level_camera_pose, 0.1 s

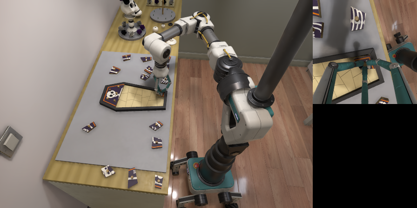R 18 862 733, 0 100 0, 56 0 -83, 5, tips 0 -9 198, 9 5 199, -7 4 198. Base. Camera 920, 0 80 60, 100 1 0
R504716433500600500556500417005t500500500i500500500m500500500 B500500500

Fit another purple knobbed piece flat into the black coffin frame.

R504716433500600500556500417019t500518493i475486488m525486488
